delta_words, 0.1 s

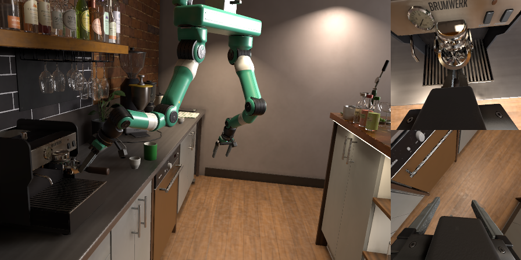R 180 559 1794, -17 90 40, 92 0 39, 80. L -386 405 1062, -58 81 9, 16 0 99, 11. Base. Camera 1471, 1 22 97, 100 -5 0

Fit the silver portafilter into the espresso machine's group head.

R right 0 L left 11 up 1 away 2 tipaway 0 close 11 B500500500
